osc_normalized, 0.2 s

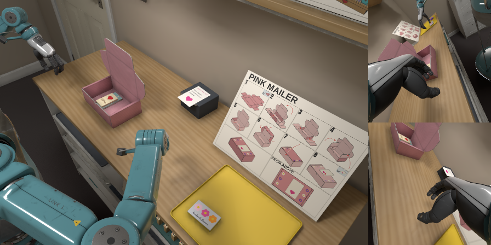R 456 -283 915, 0 0 -100, 79 61 0, 55, tips 16 12 124, 21 82 126, 4 82 125. L 399 320 974, 0 0 -100, -38 93 0, 39, tips 15 -20 125, 21 -74 125, 4 -74 125. Base. Camera 134 -737 1630, 48 51 -71, 73 -69 0

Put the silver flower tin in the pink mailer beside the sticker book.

[-0.016, -0.359, -0.028, -0.005, -0.010, -0.263, -0.15, 0.000, 0.000, 0.000, 0.000, 0.000, 0.000, 0.000, 0.000, 0.000, 0.000, 0.000, 0.000, 0.000, 0.000, 0.000, 0.18, 0.000, 0.000, 0.000, 0.000, 0.000, 0.000, 0.000, 0.000, 0.000, 0.000, 0.000, 0.000]
